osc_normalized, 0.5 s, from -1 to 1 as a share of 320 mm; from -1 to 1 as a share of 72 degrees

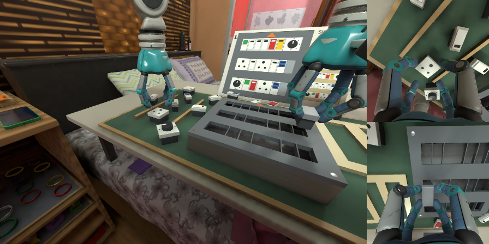R 434 -150 100, 1 1 -100, 89 46 1, 30, tips 0 -22 122, 21 0 122, 0 22 122, -22 0 122. L 489 177 72, 0 2 -100, 95 -30 -1, 56, tips 0 35 123, 35 0 123, 0 -35 123, -35 0 123. Camera 165 22 203, 84 21 -50, 24 -97 0

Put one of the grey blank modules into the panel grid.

[-0.003, -0.006, -0.027, 0.001, 0.001, 0.007, 0.76, 0.000, 0.000, 0.000, 0.000, 0.000, 0.000, 0.000, 0.000, 0.000, 0.000, 0.000, 0.000, -0.006, -0.003, -0.008, 0.000, 0.001, 0.008, 0.11, 0.000, 0.000, 0.000, 0.000, 0.000, 0.000, 0.000, 0.000, 0.000, 0.000, 0.000, 0.000]
